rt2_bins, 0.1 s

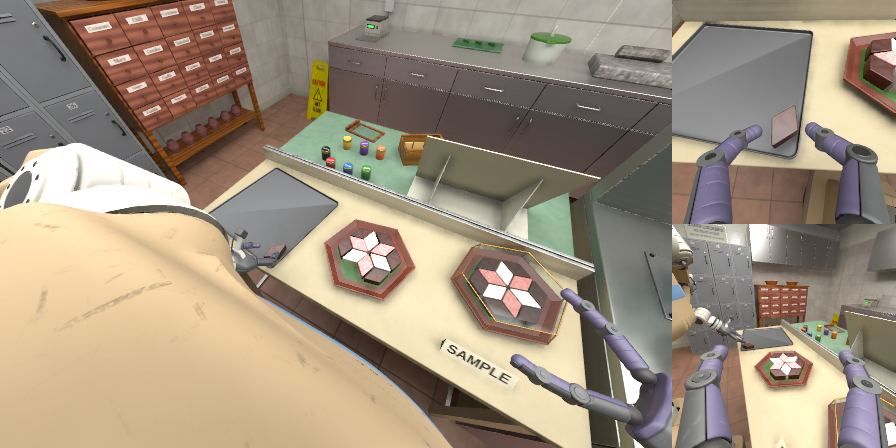R 326 -108 300, 17 98 -7, 98 -17 -2, 126, tips 0 -74 146, 0 74 147. L 170 435 70, 70 23 -68, 32 -95 0, 50, tips 0 33 146, 0 -33 147. Base. Head 44 52. Camera 67 53 631, 44 43 -79, 69 -72 0

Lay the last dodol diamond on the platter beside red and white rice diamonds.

0 128 128 128 128 128 128 0 128 128 128 128 128 128 130 128 126 127 129 129 155 128 128 128 128 128 128 128 128 128 128 128
